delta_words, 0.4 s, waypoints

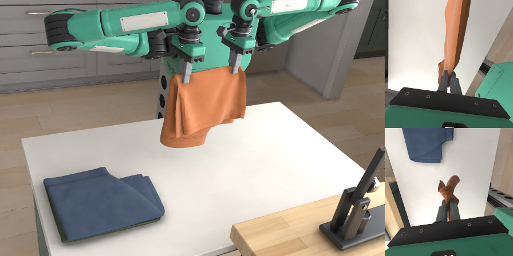R 41 551 1172, 0 100 -1, -57 1 82, 8. L 202 551 1283, 0 100 0, -56 0 83, 7. Base. Camera 885, 6 53 85, 99 -12 0

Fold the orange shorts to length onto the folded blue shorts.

R left 3 near 1 tipaway 0 close 3 L left 3 tipaway 0 close 2 B506404475
